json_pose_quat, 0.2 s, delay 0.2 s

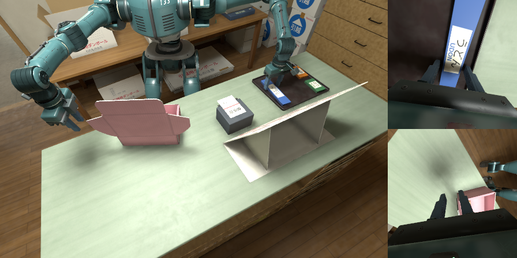R 630 -206 191, -11 0 -99, -99 -5 11, 30. L 245 563 25, 0 -1 -100, 39 -92 1, 58. Base. Camera 1029 248 695, -60 -8 -80, -5 100 -6
{"right": {"position": [0.630, -0.206, 0.191], "rotation": [0.037, 0.723, -0.688, -0.038], "gripper": 0.030}, "left": {"position": [0.245, 0.563, 0.025], "rotation": [0.006, 0.980, 0.197, -0.001], "gripper": 0.058}, "base": [0.000, 0.000, 0.000]}

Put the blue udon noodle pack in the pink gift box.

{"left": {"position": [0.245, 0.562, 0.022], "rotation": [0.002, 0.980, 0.197, 0.003], "gripper": 0.040}}
